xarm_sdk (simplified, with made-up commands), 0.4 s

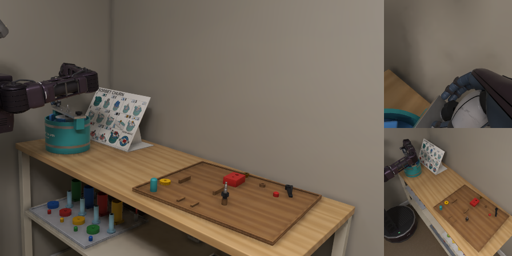R 480 146 209, 0 0 -100, 14 99 0, 35, tips 14 17 104, 20 62 106, 5 65 106, -8 34 55, -18 33 50. Base. Camera -712 -1385 547, 83 51 -22, 53 -84 7
arm.set_servo_cartesian([479.7, 145.6, 208.6, 179.7, 0.1, 171.7])
arm.set_gripper_position(365)
arm.move_thumb(13.6, 16.6, 104.5)
arm.move_index(20.0, 62.2, 105.5)
arm.move_middle(5.5, 65.3, 105.7)
arm.move_ring(-8.1, 33.8, 55.2)
arm.move_little(-17.9, 32.6, 49.9)
base.move(0.0, 0.0, 0.0)

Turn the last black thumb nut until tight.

arm.set_servo_cartesian([515.4, 154.5, 207.4, 180.0, 0.0, 171.6])
arm.set_gripper_position(353)
arm.move_thumb(12.6, 15.6, 104.5)
arm.move_index(20.1, 62.7, 105.4)
arm.move_middle(4.7, 62.5, 105.1)
arm.move_ring(-8.1, 33.8, 55.3)
arm.move_little(-17.7, 32.6, 49.9)
